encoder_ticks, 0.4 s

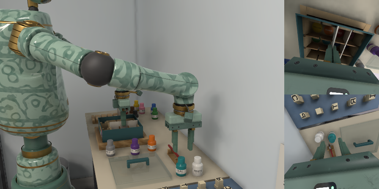R joints 74 53 -85 72 -125 90 -98, 517 -415 907, -1 -1 -100, -100 0 1, 42. L joints 62 8 -86 89 92 -108 115, 389 -23 873, 0 0 -100, 0 -100 0, 2. Torso joints 388. Base. Camera 181 -1192 1299, 24 94 -24, 97 -25 -2
2888,2656,1080,2862,629,3067,937,42,2756,2140,1074,3063,3099,818,3353,2,388,0,0,2048

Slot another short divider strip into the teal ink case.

2888,2655,1080,2859,629,3067,935,42,2745,2135,1072,3048,3082,831,3340,0,388,0,0,2048
